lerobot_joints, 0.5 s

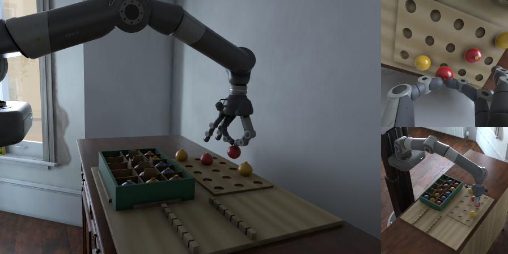R joints 10 61 20 53 -42 80 -122, 793 -17 1058, 1 0 -100, -27 96 0, 4, tips 0 -16 157, 30 111 167, 0 11 160, -30 110 168. Torso joints 905. Base. Camera 261 -821 1277, 40 90 -17, 91 -40 5
{"j1.pos": 10.2, "j2.pos": 60.9, "j3.pos": 19.9, "j4.pos": 53.3, "j5.pos": -41.5, "j6.pos": 80.4, "j7.pos": -121.8, "grip.pos": 2, "thumb_x.pos": 0.0, "thumb_y.pos": -15.8, "thumb_z.pos": 157.5, "index_x.pos": 30.3, "index_y.pos": 110.6, "index_z.pos": 167.3, "middle_x.pos": 0.0, "middle_y.pos": 11.0, "middle_z.pos": 159.6, "ring_x.pos": -30.3, "ring_y.pos": 110.2, "ring_z.pos": 167.5, "t1.pos": 904.8, "forward.pos": 0.0, "left.pos": 0.0, "turn_left.pos": 0.0}

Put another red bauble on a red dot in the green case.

{"j1.pos": 16.4, "j2.pos": 45.2, "j3.pos": 22.2, "j4.pos": 75.7, "j5.pos": -37.8, "j6.pos": 73.4, "j7.pos": -119.3, "grip.pos": 0, "thumb_x.pos": 0.0, "thumb_y.pos": -13.9, "thumb_z.pos": 156.6, "index_x.pos": 30.3, "index_y.pos": 110.7, "index_z.pos": 167.2, "middle_x.pos": 0.0, "middle_y.pos": 8.8, "middle_z.pos": 158.4, "ring_x.pos": -30.3, "ring_y.pos": 109.9, "ring_z.pos": 167.6, "t1.pos": 904.7, "forward.pos": 0.1, "left.pos": 0.0, "turn_left.pos": 0.0}
